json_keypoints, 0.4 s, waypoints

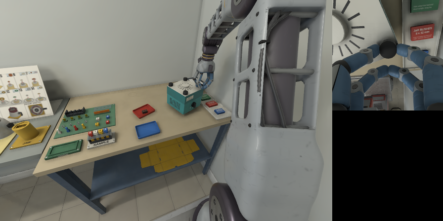R 861 -248 169, 1 0 -100, -8 -100 0, 22, tips 19 -18 146, 18 20 147, -18 6 142, -18 -5 142. Base. Head -19 39. Camera 320 162 503, 74 -26 -63, -33 -94 0
{"arm": {"points": [860.2, -247.8, 289.4, 862.6, -227.2, 169.4, 859.2, -268.5, 169.4], "thumb": [18.6, -17.6, 146.5], "index": [18.4, 19.9, 146.6], "middle": [-18.4, 6.4, 142.2], "ring": [-18.4, -4.6, 142.2]}, "base": [0.0, 0.0, 0.000], "head": [-0.334, 0.677]}

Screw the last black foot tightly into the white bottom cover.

{"arm": {"points": [870.3, -233.0, 291.1, 882.1, -226.4, 171.2, 859.0, -239.9, 171.1], "thumb": [18.6, 0.1, 139.1], "index": [18.4, -6.2, 135.0], "middle": [-18.4, -5.0, 136.4], "ring": [-18.4, 7.2, 136.1]}}
